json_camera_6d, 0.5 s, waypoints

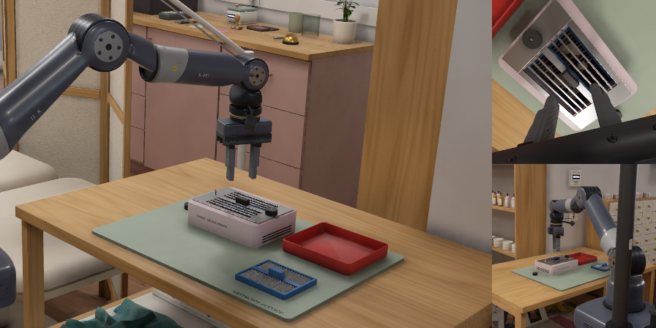R -10 21 1777, -6 95 31, -91 8 -41, 42. Camera 688, 6 -95 -30
{"arm": {"position": [-0.010, 0.021, 1.777], "rotation": [0.417, 0.304, -0.857, -0.907, 0.077, -0.414], "gripper": 0.042}}

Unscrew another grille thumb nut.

{"arm": {"position": [0.040, 0.039, 1.738], "rotation": [-0.545, 0.226, -0.808, -0.837, -0.215, 0.504], "gripper": 0.042}}
